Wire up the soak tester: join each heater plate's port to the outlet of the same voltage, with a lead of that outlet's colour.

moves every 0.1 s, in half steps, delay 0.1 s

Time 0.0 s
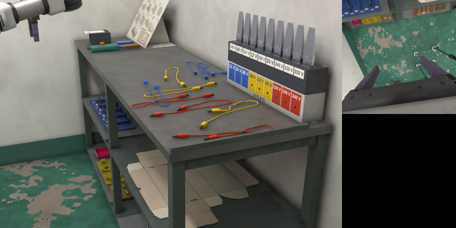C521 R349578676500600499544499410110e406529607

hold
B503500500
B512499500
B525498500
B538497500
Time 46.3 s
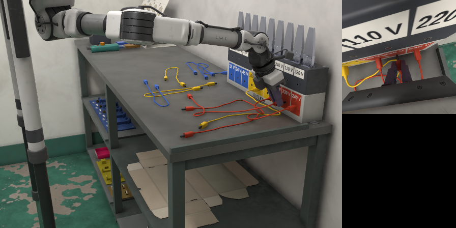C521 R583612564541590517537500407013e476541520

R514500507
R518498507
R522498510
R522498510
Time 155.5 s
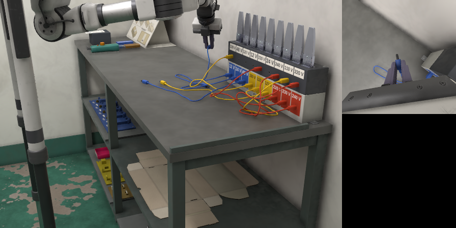C521 R534588672514590541594501466013e493531563

R540484386500534500500e475478419
R540486386500534500500e472476425
R540490386498534501500e468480427
R540492386500534500500e468486433
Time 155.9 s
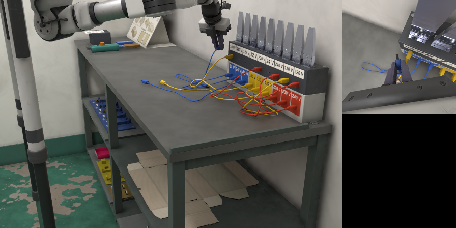C521 R542584647524590536583501444013e487526545

R540496386500532500500e467490436
R539498385500532500500e465488439
R537500385500534500500e466488447
R538502387500532500500e468496451
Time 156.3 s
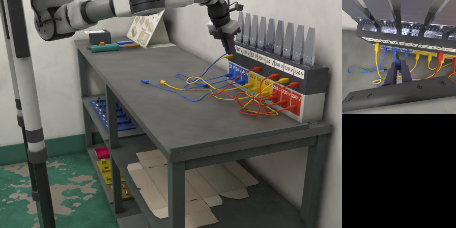C521 R551583622532590529566501425013e480523531

R540504386500528500500e470500456
R542508388500526500500e472504460
R545518399500522500500e480512469
R546530416499518498500e492520482
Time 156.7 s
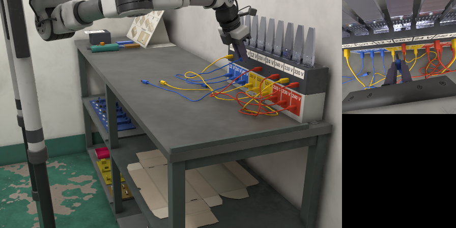C521 R559584597538590522548501412013e473523521

R541542454497514499500e506524499
R532546488498510501500e517524514
R526530508500506500500e520516520
R522512510
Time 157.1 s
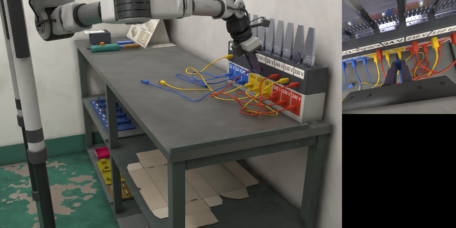C521 R568592586540590517538501408013e474528520

R516500506
R508500503
hold
hold
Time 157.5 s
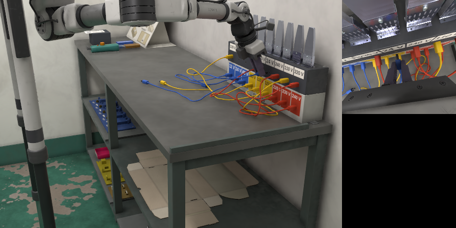C521 R571594588540590517537501407013e476529523

hold
R503498503
R509498505
R511498506
R513498505
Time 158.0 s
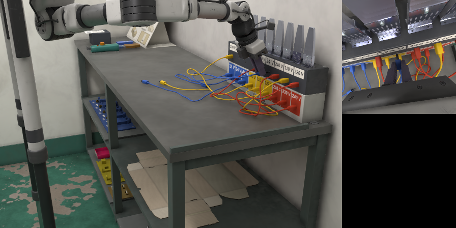C521 R572593588540590517537501407013e477529524

R515500509
R517500510
R522500510
R522500510501498497500
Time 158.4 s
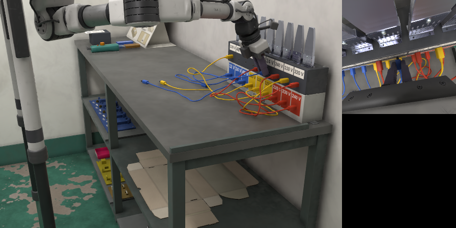C521 R574593589540590516537501407013e479530526

R525500511
R527500512
hold
hold
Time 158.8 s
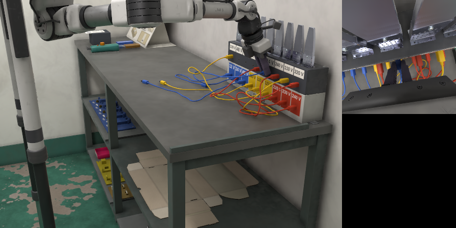C521 R576593590538591516538501407013e480531528

R511500504e497490497
R498500501e490488487
R498500501e493498488
R498500501
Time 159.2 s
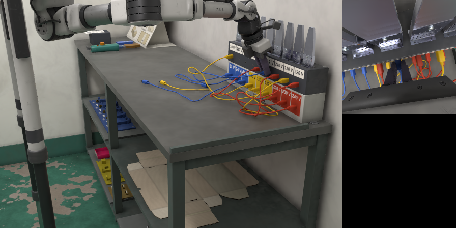C521 R576593590539590516537500407013e479530527

hold
hold
R498498501500500500515
hold
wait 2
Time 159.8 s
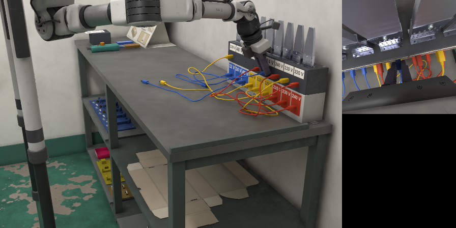C521 R576593590540590516537500407013e479530527

hold
hold
R495490498
R487470495
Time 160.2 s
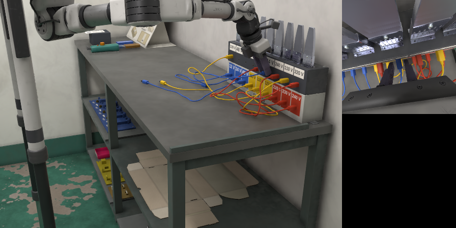C521 R576593590540590517538500407028e479530527

R470452502500506500500
R452442519500516500500e479444492
R437450545500528500500
R427472571500540500500e504462524
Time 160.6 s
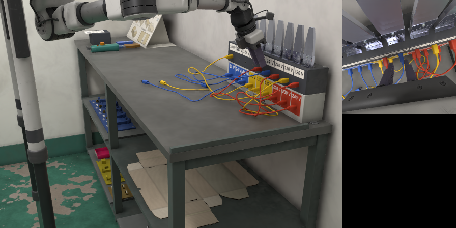C521 R569584591541590515532500405028e476523524

R425494588501546502500e521482543
R427504593501550502500e534500557
R427510593501552502500e540504572
R427516593501552502500e540498585
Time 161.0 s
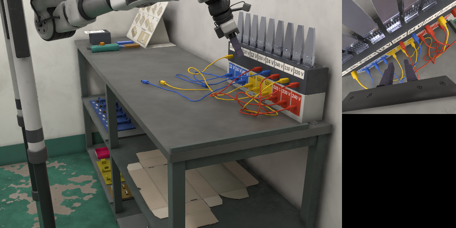C521 R554581608543590500500500400028e479518533

R429522592501554502500e538496597
R429526592501554502500e535502605
R430534590501552502500e530510609
R433544586500552500500e526524609
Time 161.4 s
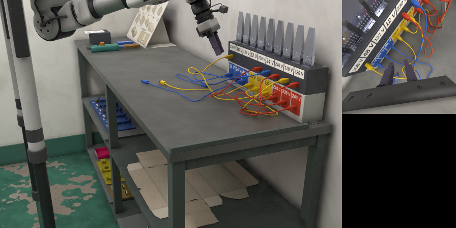C521 R538585628539590484462500408028e487518553

R441558574500548500500e522536600
R455574557501542502500e516546582
R474576535503534501500e511546556
R490566513503524501500
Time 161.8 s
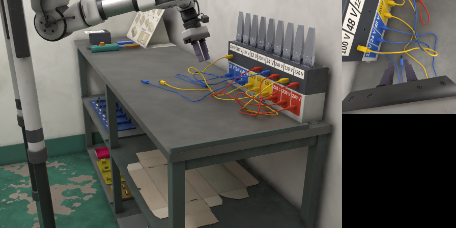C521 R526597644531590471432499427028e492525574

R501548497500514500500
R507528490500506500500
R505512491
R502504495
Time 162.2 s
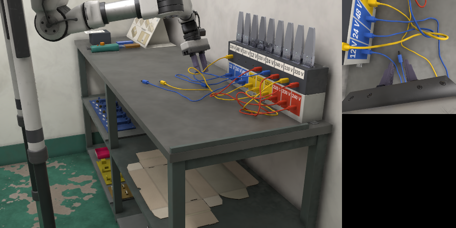C521 R525608645527591467423499436028e493532578

hold
hold
hold
R501522493500502500496
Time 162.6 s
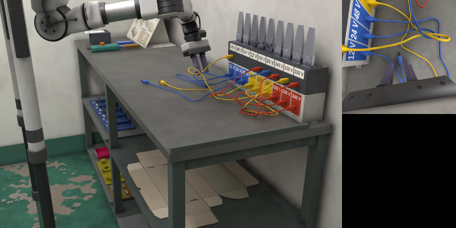C521 R525609644527591467423500436028e493532577

R503546488500506500500
R507554486e503524497
R506546489500504500500e502518499
R503530492
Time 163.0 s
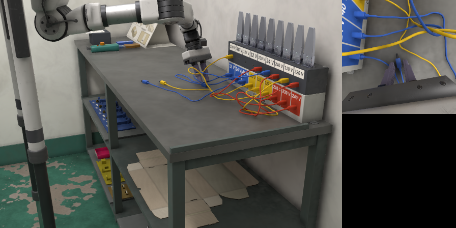C521 R526617642526591467422499438024e494536577

R501518497
hold
R500502500500500500476
hold
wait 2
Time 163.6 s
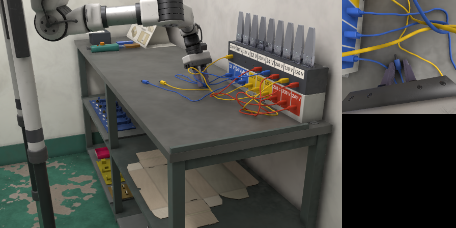C521 R526620641525591466421499439024e494538577

hold
R503504501
hold
hold
R499480503
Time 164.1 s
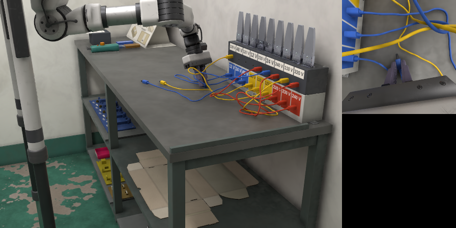C521 R526620641525591466421499439013e494538577

R494452507
R491422510e495456498
R490402513500496500500e492444501
R490388511500482500500e488436488
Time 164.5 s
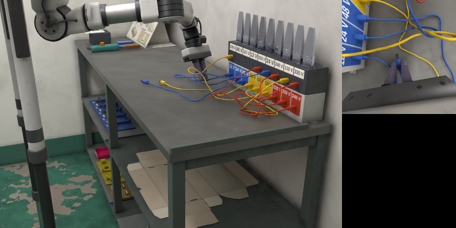C521 R525611643526591467421500439013e494533577

R495384502500466500500e485432470
R513396470499448498500e481436432
R534418437499436498500e476450395
R554452413500430500500e476496366
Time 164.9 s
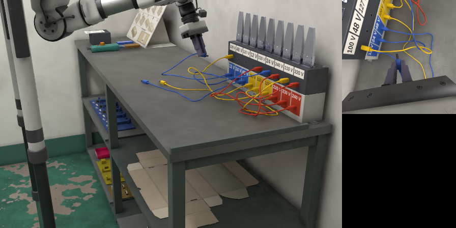C521 R525587642534591474438500421013e490519569

R565482404498430501500e475530363
R576508405499430498500e468540372
R582524414499430498500e465542391
R583536426499432498500e473552418
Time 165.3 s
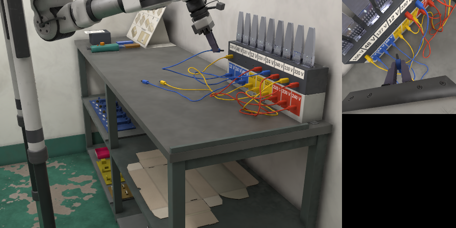C521 R538582622542591494486500401013e484522540

R582542442499438498500e482556444
R567544468499452498500e496550476
R549538492500466500500e506538499
R533524505500482500500e508520509
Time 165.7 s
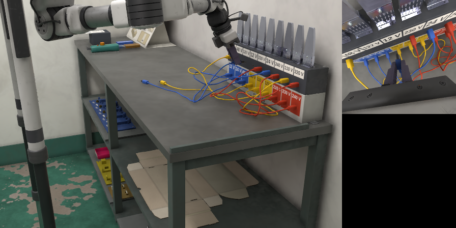C521 R555590610541590513530501405013e480533527

R524510509
R515502509
R508500503
hold
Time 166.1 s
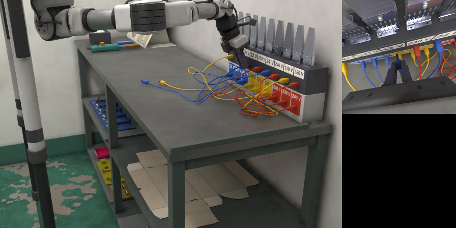C521 R561593612540590517537501407013e482536530

hold
hold
R505498502
R509498505
R511500506
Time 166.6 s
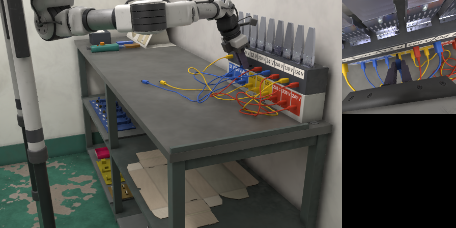C521 R561593612540590517537501407013e482536530

R513500505499500498500
R516500506
R518500507
R521500508
